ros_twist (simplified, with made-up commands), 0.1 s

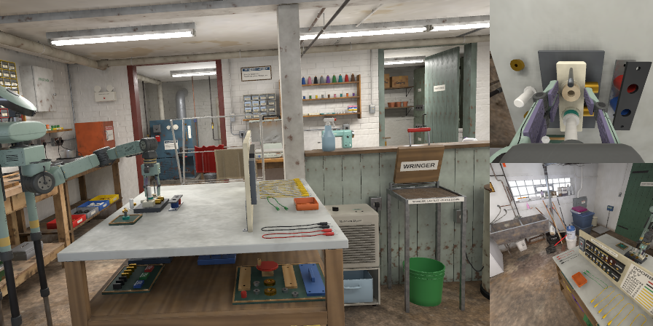R 758 49 935, 0 0 -100, 100 -9 0, 45. Base. Camera 1144 -1888 1316, 5 99 -13, 100 -6 -6

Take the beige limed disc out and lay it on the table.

twist: {linear: {x: 0.000, y: 0.000, z: 0.000}, angular: {x: 0.00, y: 0.00, z: 0.00}}
gripper: {position: 0.026}
cmd_vel: {linear: {x: 0.000, y: 0.000}, angular: {z: 0.00}}
